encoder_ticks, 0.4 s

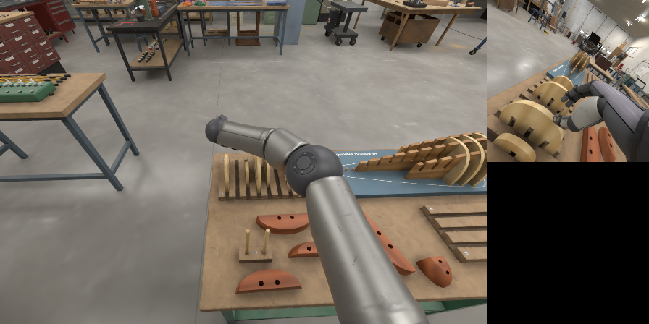R joints 104 -2 53 53 -100 -97 143, 631 -78 177, 30 -19 -94, 0 -98 20, 26, tips 13 20 104, 20 59 105, 5 59 105, -8 34 55. Torso joints 835. Base. Camera 132 -6 648, 69 -2 -72, -3 -100 0
3229,2027,2654,2645,913,946,3675,26,13,20,104,20,59,105,5,59,105,-8,34,55,835,0,0,2048

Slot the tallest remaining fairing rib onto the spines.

3205,2016,2645,2624,913,958,3676,26,12,20,104,20,59,105,5,59,105,-8,34,55,835,0,0,2048
